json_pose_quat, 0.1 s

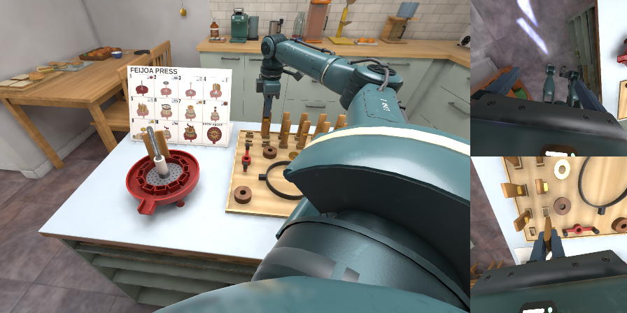R 411 -628 166, 0 0 -100, -66 75 0, 11. L 412 225 342, 0 0 -100, 0 -100 0, 110. Base. Head -50 41. Camera 83 -64 514, 49 -58 -66, -76 -65 0
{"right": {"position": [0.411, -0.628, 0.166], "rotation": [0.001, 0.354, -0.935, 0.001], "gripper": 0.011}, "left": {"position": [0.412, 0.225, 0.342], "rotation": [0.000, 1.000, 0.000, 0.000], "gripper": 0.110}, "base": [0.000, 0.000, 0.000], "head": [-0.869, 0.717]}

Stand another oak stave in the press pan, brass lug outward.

{"right": {"position": [0.425, -0.599, 0.182], "rotation": [0.005, 0.469, -0.883, 0.002], "gripper": 0.006}, "left": {"position": [0.413, 0.225, 0.341]}, "head": [-0.867, 0.717]}
